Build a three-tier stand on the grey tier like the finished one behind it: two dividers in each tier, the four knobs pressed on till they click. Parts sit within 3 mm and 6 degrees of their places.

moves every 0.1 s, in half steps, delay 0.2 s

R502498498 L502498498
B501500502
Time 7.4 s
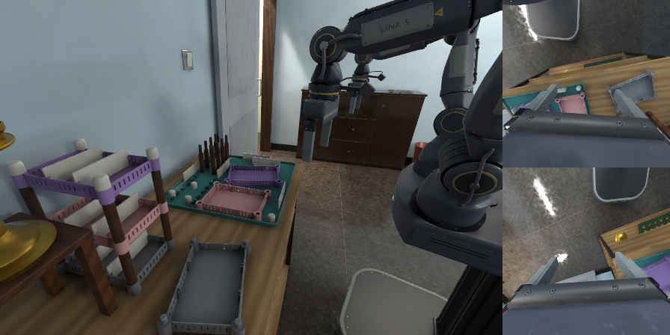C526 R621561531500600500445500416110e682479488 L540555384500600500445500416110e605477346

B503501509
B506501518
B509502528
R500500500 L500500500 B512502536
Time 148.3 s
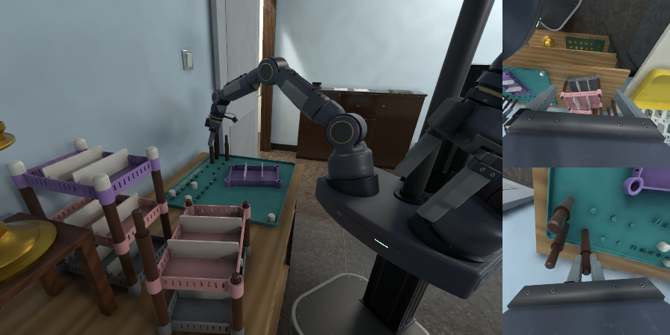C526 R448602524471596496513500401013e520514480 L558545322461591512472500404110e657480327

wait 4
R502496500
hold
hold
hold
R504476500
R504454496
R505444482
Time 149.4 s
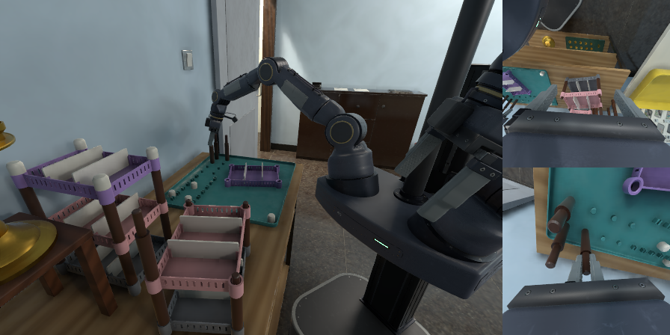C526 R448601524471596496513500401013e520514480 L558545322461591512472500404110e657480327

R510448461
R517450429500498500500
R523452397500496500500
R528452381500496500500
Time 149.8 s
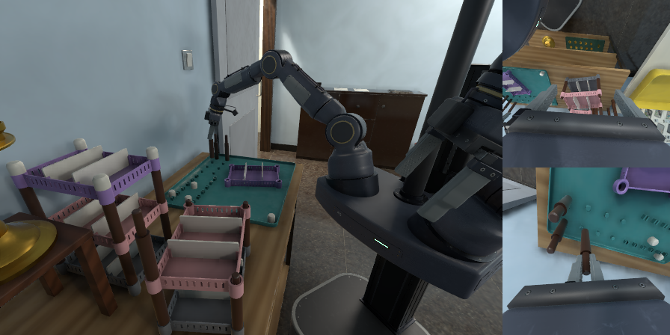C526 R449590518471596496513500401013e525503474 L558545322461591512472500404110e657480327

R530456376500496500500
R530458372500494500500
R530460370500494500500
R530462374498494498500
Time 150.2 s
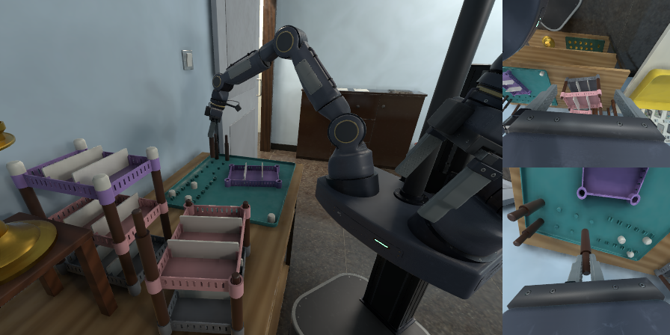C526 R455581492471595496516501401013e537487463 L558545322461591512472500404110e657480327

R530462372498492498500
R528464375500492500500
R528464373500492500500
R530464372500492498500
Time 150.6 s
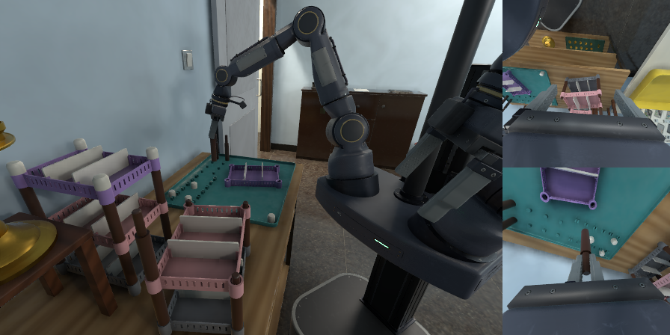C526 R461573464471596494521501402013e548480457 L558545322461591512472500404110e657480327

R530464372498492498500
R528466373498492500500
R528468375500490500500
R530468370500490500500
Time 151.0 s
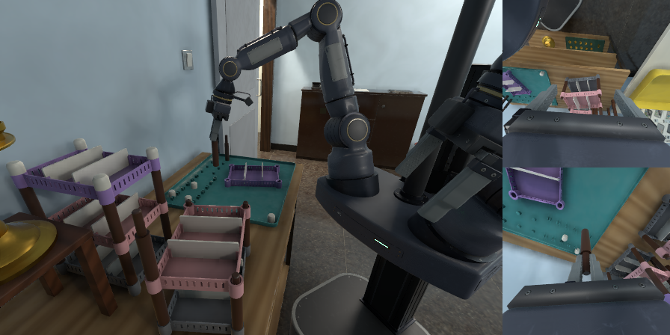C526 R467565435472596492527500404013e554477456 L558545322461591512472500404110e657480327

R528468373498492500500
R528470373498492500500
R530470368500492500500
R530472370500492500500
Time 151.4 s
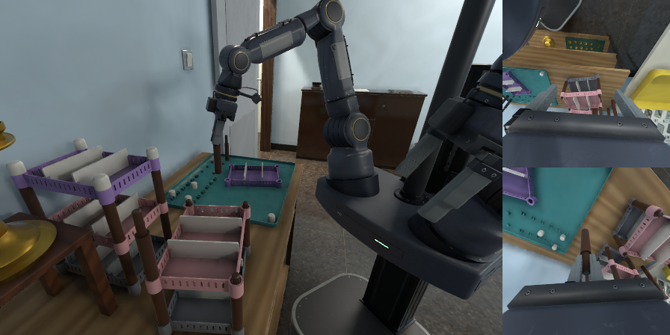C526 R474557404472596490534500406013e552477452 L558545322461591512472500404110e657480327

R530474372500492500500
R530474368498492500500
R530474370498492500500
R530478372500492500500
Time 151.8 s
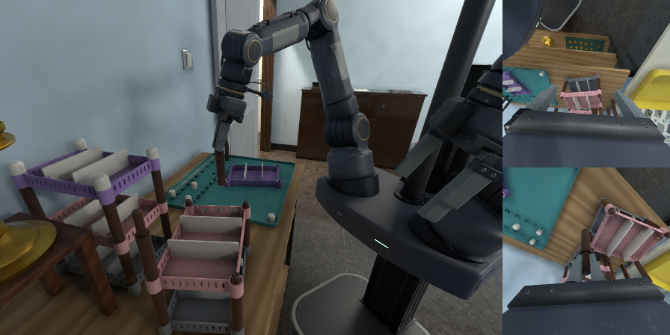C526 R480552378473596489539501408013e544478441 L558545322461591512472500404110e657480327

R530480368500494500500e462518418
R530484370498494500500
R530490370
R530500374500496500500
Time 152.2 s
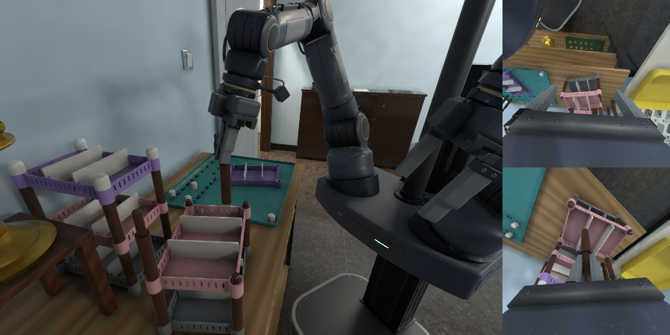C526 R486548349474596488544501410013e536482423 L558545322461591512472500404110e657480327

R526512383
R520530413498498502500
R513544447
R505534482
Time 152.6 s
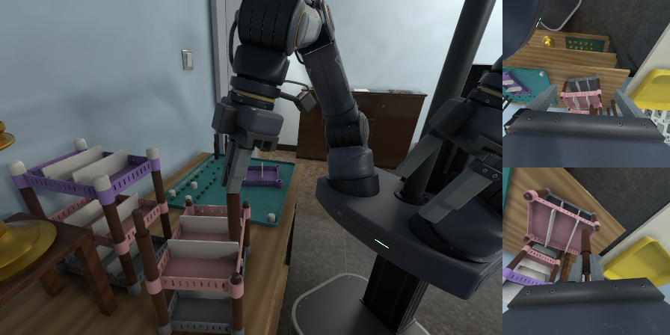C526 R493549322474596488546501411013e534489402 L558545321461591512472500404110e657480327

R502520498
R500508502
hold
hold
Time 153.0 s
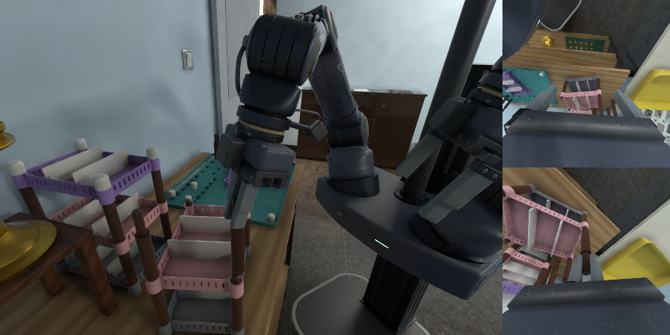C526 R494556317474596487546500411013e534491399 L558545321461591512472500404110e658480327

hold
hold
R500498504
R500500506
R500500506
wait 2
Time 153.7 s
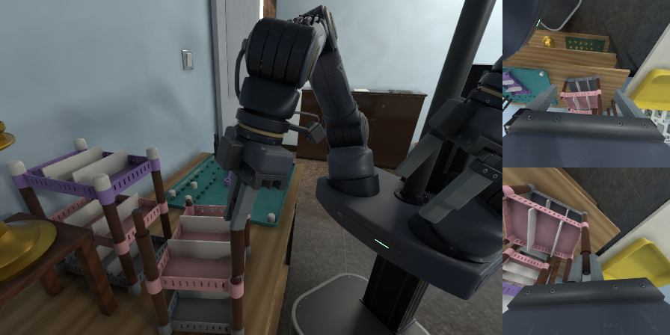C526 R493557318474596487546500411013e534491399 L558545321461591512472500404110e657480327

R500498502
R498500502
R496504500
R496508500500500498500
R498510502
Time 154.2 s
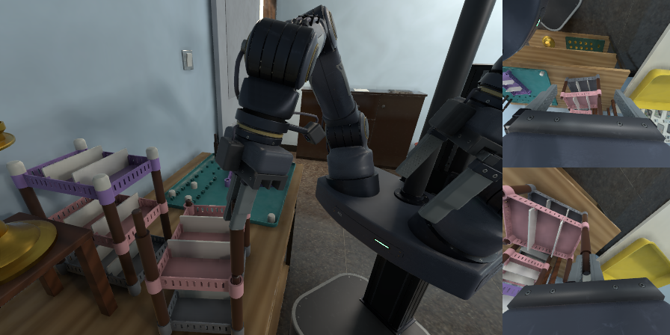C526 R493557318474596487546500411013e533491399 L558545321461591512472500404110e657480327

R500510502
R502510502
R502510504
R500510504
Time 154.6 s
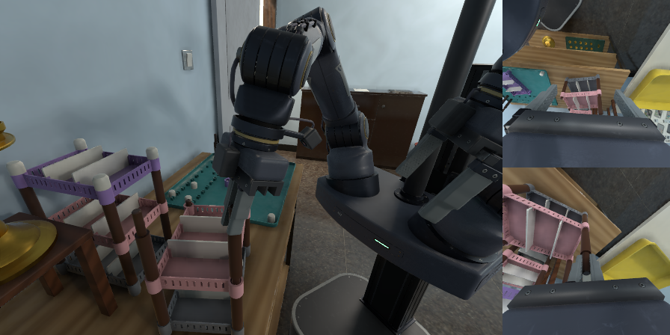C526 R492559317475596487546500411013e533492399 L558545321461591512472500404110e657480327

R500508502
R502510502
R502508502
hold
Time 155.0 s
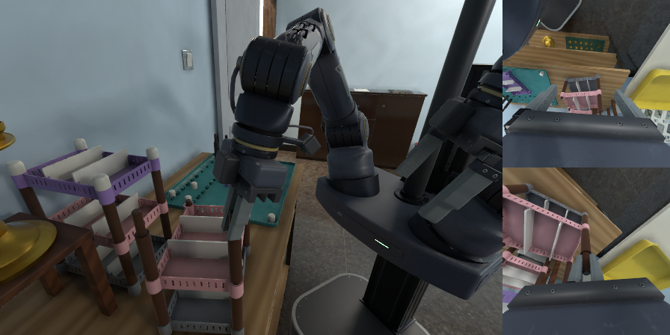C526 R492562318475596487546500411013e532492398 L558545321461591512472500404110e657480327

R500498502
hold
hold
R502498504
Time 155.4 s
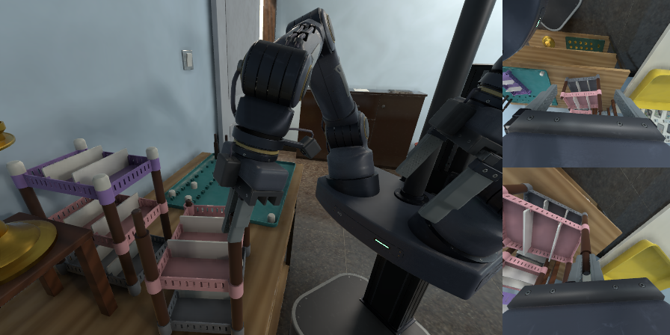C526 R492562317475596487546500411013e532492398 L558545321461591512472500404110e657480327

hold
hold
hold
hold
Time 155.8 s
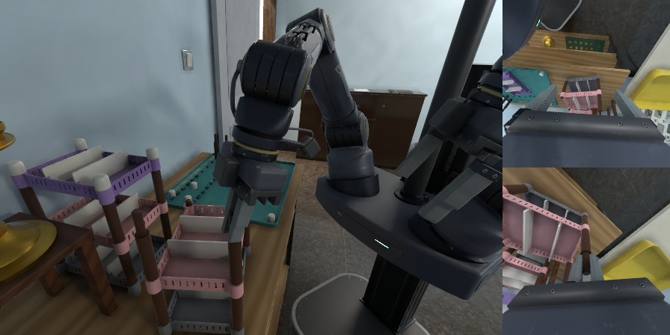C526 R492562318475596487546500411013e532492399 L558545321461591512472500404110e657480327

hold
hold
hold
R502498502500500500515
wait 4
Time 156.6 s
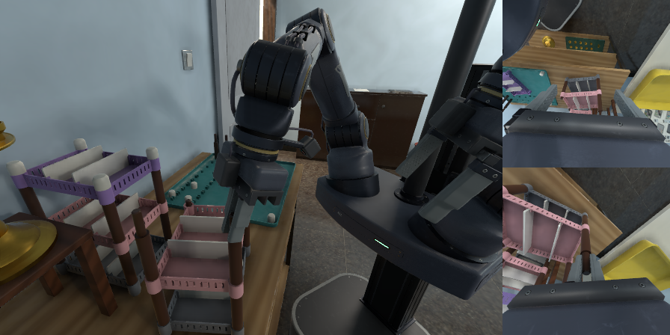C526 R492562318475596487546500411027e532492398 L558545321461591512472500404110e657480327

hold
R500490502
R500468502
R500450504500500500508
R500442506
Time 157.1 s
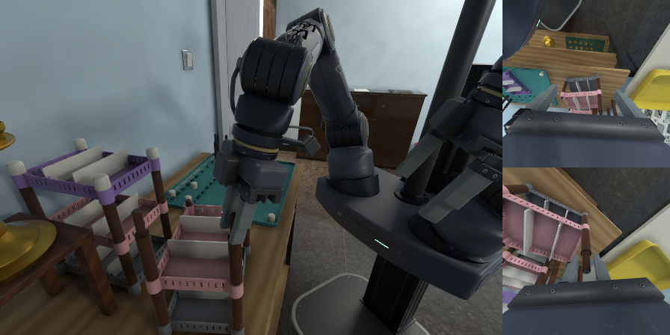C526 R492558318475596487546500411028e533492399 L558545321461591512472500404110e657480327

R499452524
R497474554500502500500
R490490589
R487502615500502500500
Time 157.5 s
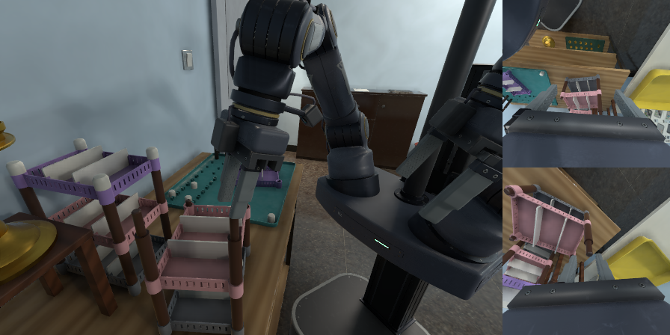C526 R492550323474596487546500411036e534488404 L558545321461591512472500404110e657480327

R486510627500504500500
R486514633500506498500
R486516631500506498500
R486518631502506498500
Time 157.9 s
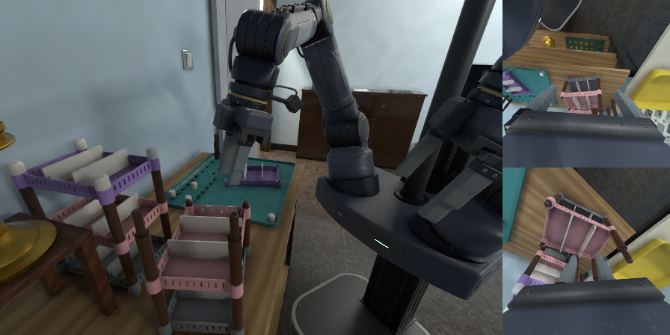C526 R488552350474596487543500410036e538481426 L558545322461591512472500404110e657480327

R486518633502506498500
R486518633502506498500
R488518629502508498500
R486518631502508498500
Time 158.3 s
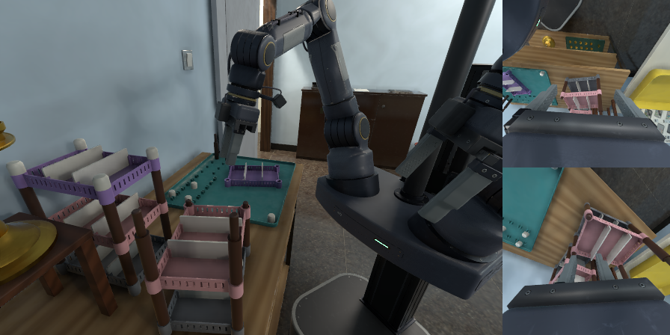C526 R485556378475596489539500408036e546478444 L558545322461591512472500404110e657480327

R486520631502508498500
R488520629502508498500
R488520629502510498500
R486520631500510498500
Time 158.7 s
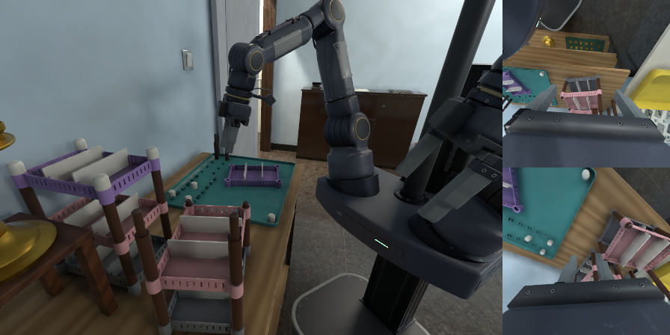C526 R482561407476597491534500406036e555477454 L558545322461591512472500404110e657480327

R486520627500508498500
R486522631502508498500
R486522631502508498500
R488522627502508498500
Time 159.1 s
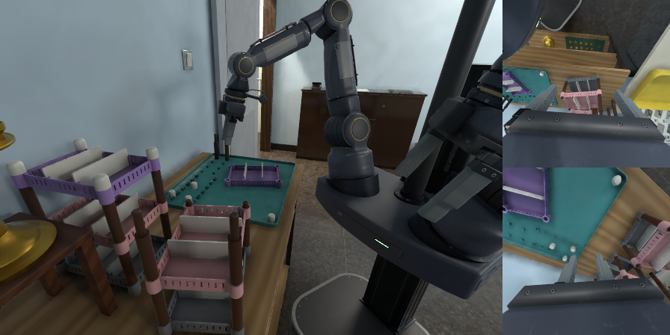C526 R478566436477597493527499404036e560476458 L558545322461591512472500404110e657480327

R488522627502508500500
R486524631502508500500
R486524627502508498500
R486524629502508498500
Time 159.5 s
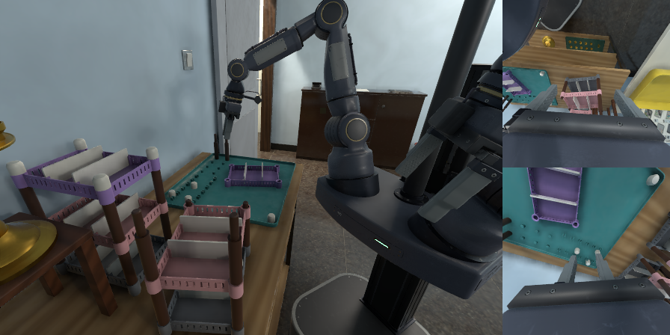C526 R475571464478597495521500402036e556477458 L558545322461591512472500404110e657480327

R486524627500506500500
R486524627500506500500
R488526631502506498500
R486528627502504500500
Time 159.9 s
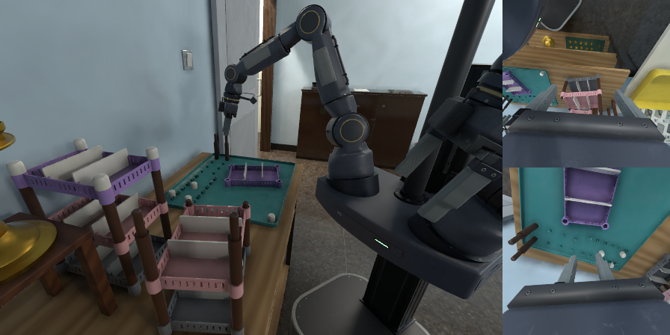C526 R471577492479598496516499401036e543483460 L558545322461591512472500404110e657480327

R488528623502504500500
R488528621
R489530609
R492528582500502502500
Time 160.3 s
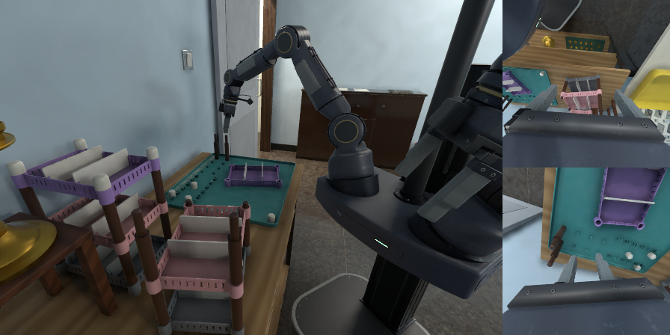C526 R468583520480598497513500401036e530495470 L558545322461591512472500404110e657480327

R495522554
R499516526
R500508508
R500502500
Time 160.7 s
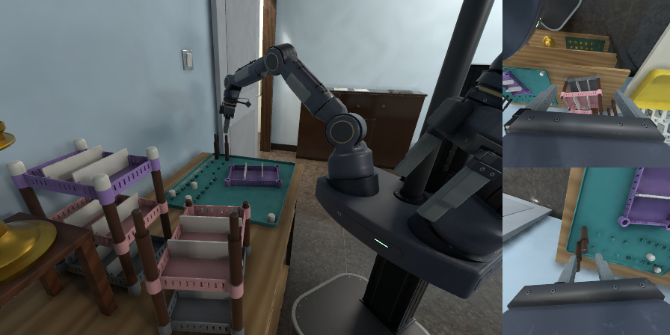C526 R467589534480598497512500401036e525505478 L558545322461591512472500404110e657480327

hold
R502498498
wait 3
R504496496
hold
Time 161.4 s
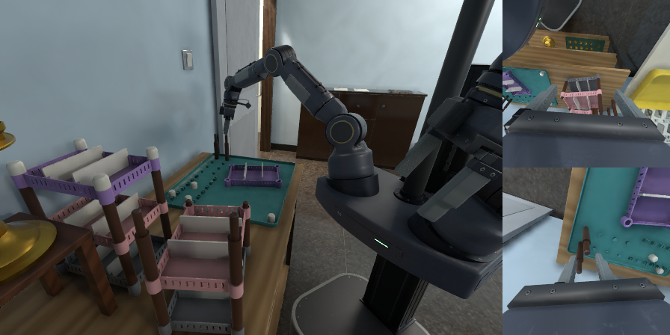C526 R466590534479598497512500401036e525506478 L558545322461591512472500404110e657480327

R502498496
hold
hold
R502514500
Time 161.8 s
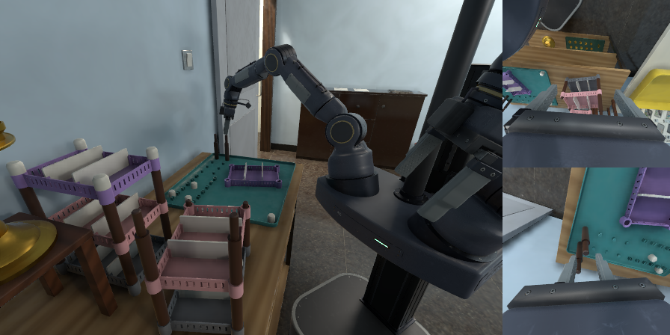C526 R466589533479598497512500401036e525505478 L558545322461591512472500404110e657480327

R502530500
R502544500
R502546498
R502538498
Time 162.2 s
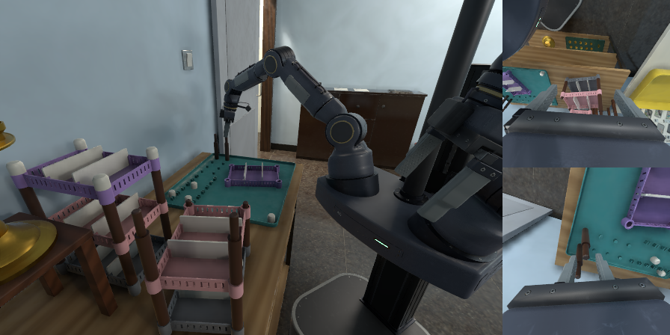C526 R466596533479598497513500401036e524508479 L558545322461591512472500404110e657480327

R502522500500500500464
R504510500
hold
hold
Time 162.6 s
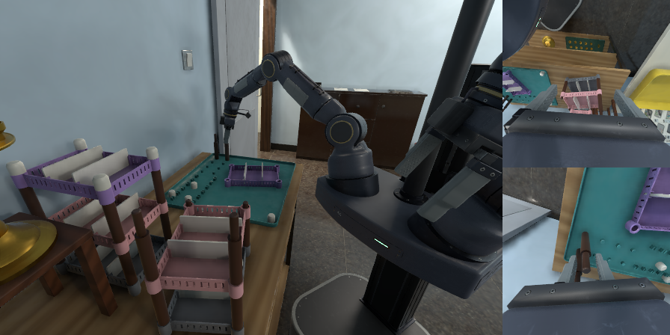C526 R466602533480598497513500401028e523510480 L558545322461591512472500404110e657480327

hold
hold
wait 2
R502474500
R502452496
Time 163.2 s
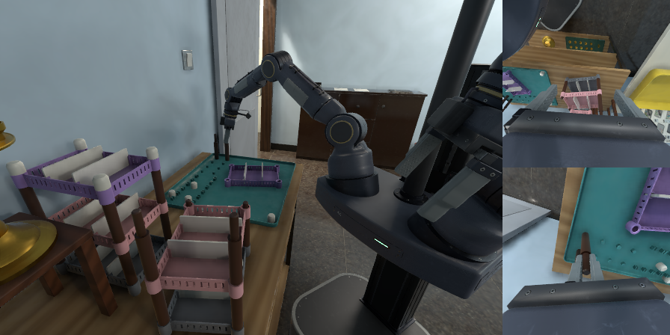C526 R466602533480598497513500401013e523510480 L558545322461591512472500404110e657480327

R501444480
R498446460
R496450422500498500500
R497452390
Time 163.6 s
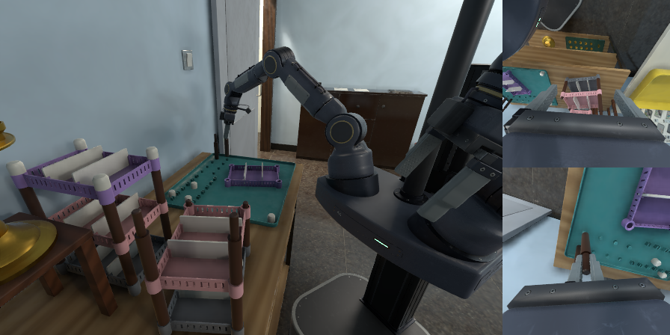C526 R466593530479598497512500401013e525504476 L558545322461591512472500404110e657480327

R496454372500496500500
R496458368
R496462368500496498500
R496462370
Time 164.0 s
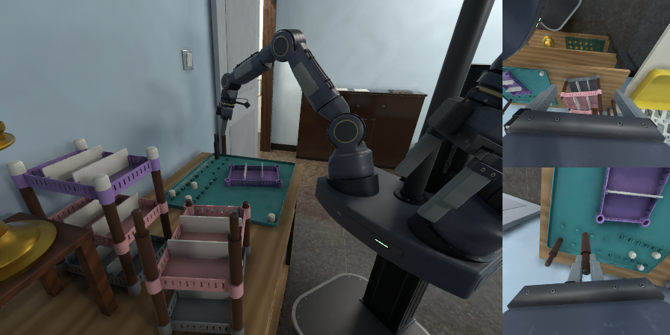C526 R465583506479598497515500401013e534489463 L558545322461591512472500404110e657480327

R496462366498496500500
R496464366498494500500
R496466368
R493464364500496500500
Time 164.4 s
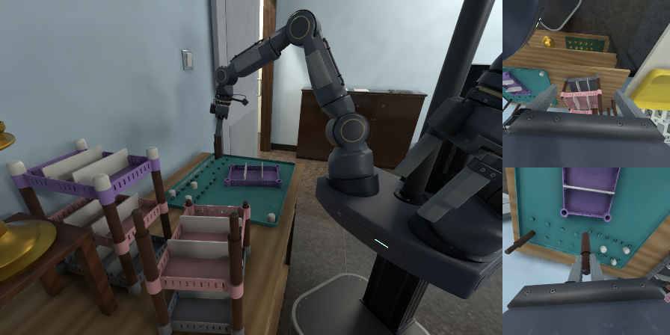C526 R464574474480598496518500402013e543482456 L558545322461591512472500404110e657480327

R496466366500494500500
R496468368
R496468368498496500500
R494468366498496500500
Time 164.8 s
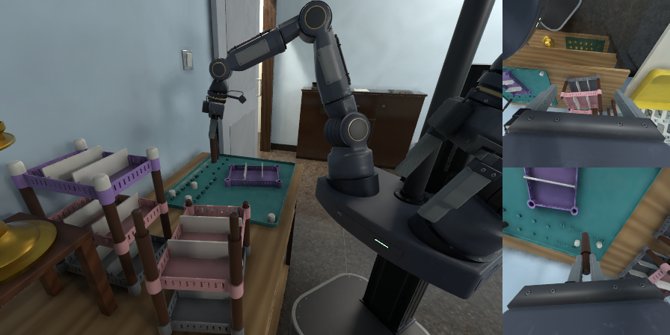C526 R463568448480598496521501402013e546479452 L558545322461591512472500404110e657480327

R494470370500496500500
R496470368500496500500
R496472368498496500500
R496472366
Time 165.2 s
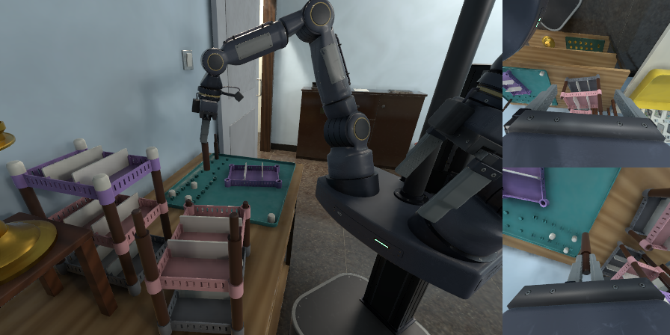C526 R461561418480598496524500403013e542479444 L558545322461591512472500404110e657480327

R496476368500498500500
R494480374500498500500
R495488392
R498496420
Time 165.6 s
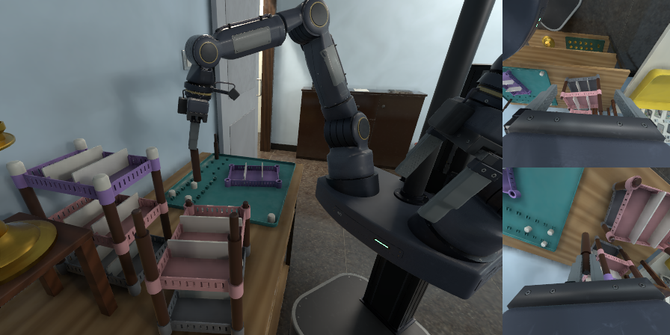C526 R460556389481598495526500403013e535482431 L558545322461591512472500404110e657480327

R500504458
R501508482
R502506496
hold
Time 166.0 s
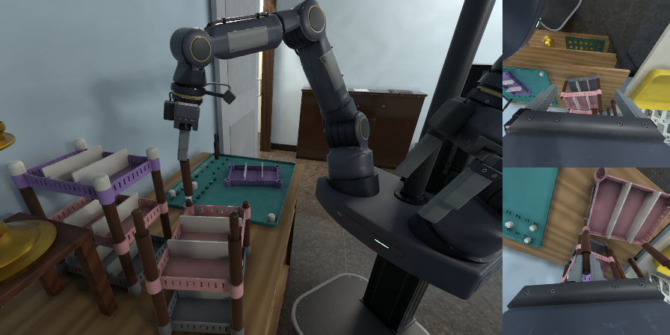C526 R459556374481598495526500403013e532484423 L558545322461591512472500404110e658480327

hold
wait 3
R500500504
R500500506
hold
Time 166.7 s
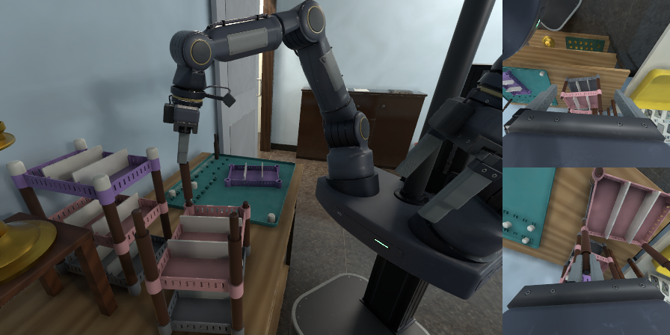C526 R459556373481598494526500403013e532484423 L558545322461591512472500404110e657480327

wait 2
R502500500
R500504500
R500508498
R500510500
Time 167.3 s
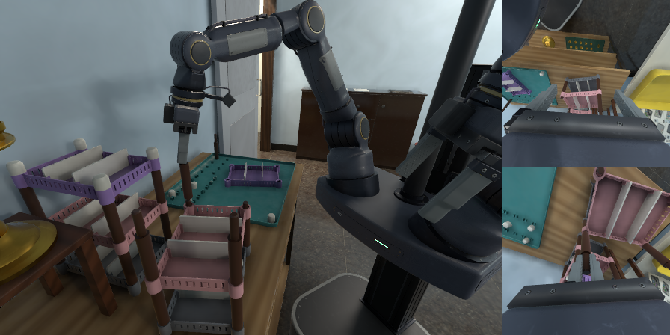C526 R459557374481598494526500403013e532484423 L558545322461591512472500404110e657480327

R502510502
R502510502
R502510502
R502510502
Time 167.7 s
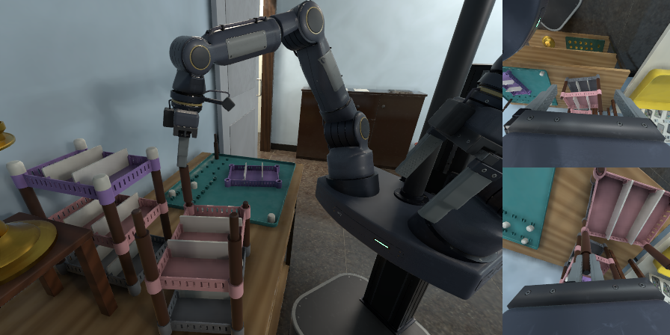C526 R459559373481598494526500403013e531485423 L558545322461591512472500404110e657480327

R502510502
R500510500
R500510500
hold
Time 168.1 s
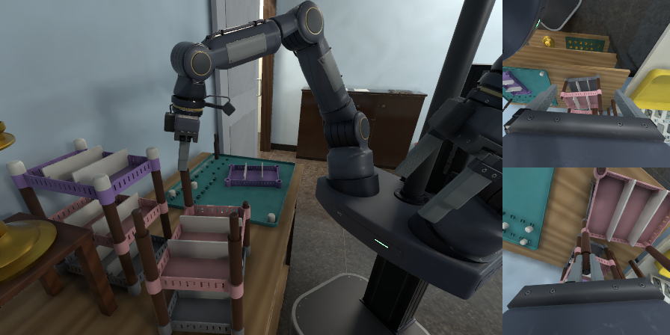C526 R459562374480598495526500403013e531485423 L558545322461591512472500404110e657480327

R502498502
hold
hold
hold
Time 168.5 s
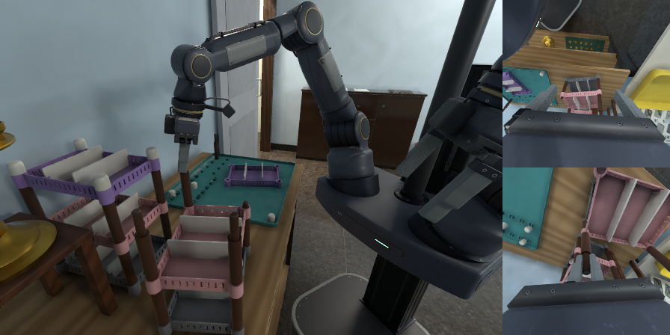C526 R459562373480598495526500403013e531485423 L558545322461591512472500404110e657480327

hold
hold
R502498500500500500515
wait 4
R502484502
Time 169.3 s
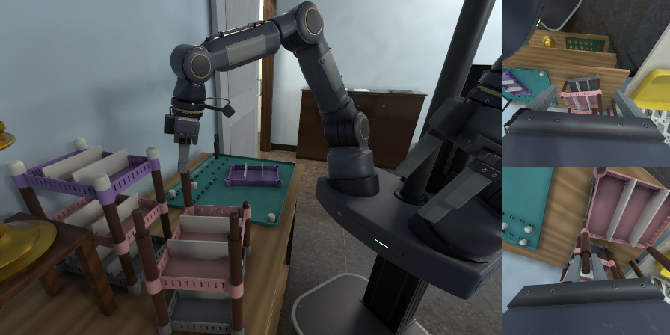C526 R459562373481598495526500403028e531485422 L558545322461591512472500404110e657480327

R502462502498498500508
R502448504
R502444508500500500500
R500456532
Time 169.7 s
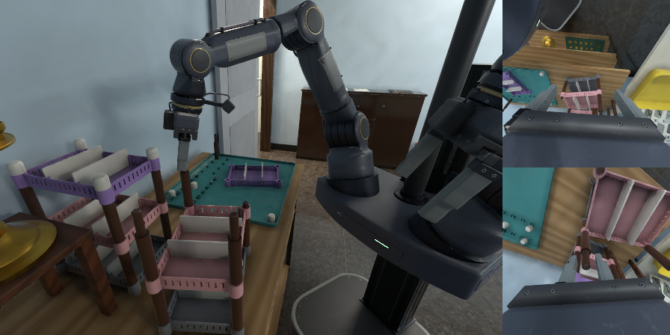C526 R459557374481598494527499404036e532484424 L558545322461591512472500404110e657480327

R499480566500502502500
R497502600500504502500
R496514624500506502500
R494520634500506504500
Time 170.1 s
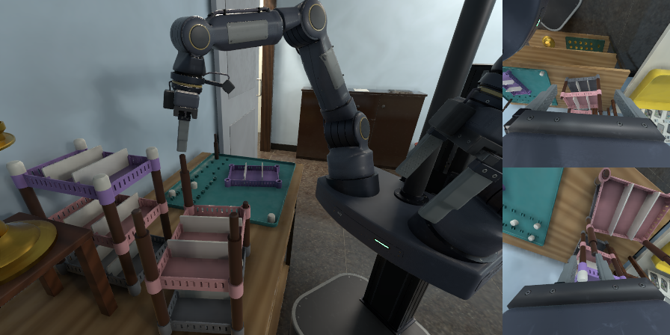C526 R459550383480598494526499403036e536482432 L558545322461591512472500404110e657480327

R497522638498508504500
R496522632498508504500
R496524632500510504500
R496526630500510504500
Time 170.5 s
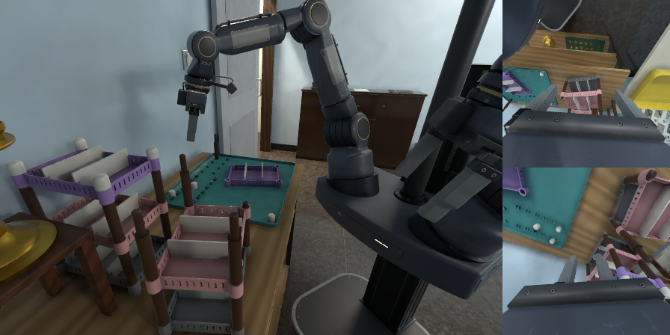C526 R457555413477597494521499402036e542479445 L558545322461591512472500404110e657480327

R496526630500510506500
R494528634500512506500
R494528632500512506500
R494528632500510506500
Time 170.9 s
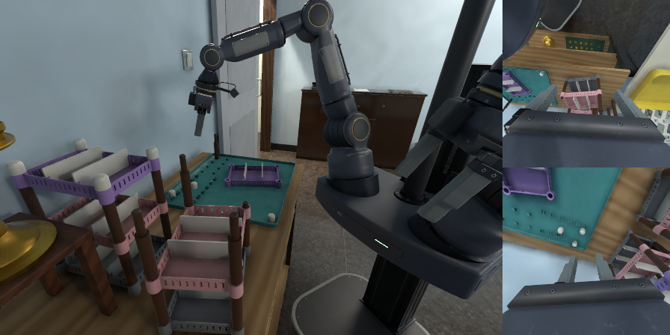C526 R455562445473596496512499401036e545479451 L558545322461591512472500404110e657480327

R496528630500510506500
R496530632500512506500
R496530632500512506500
R496530630500510506500
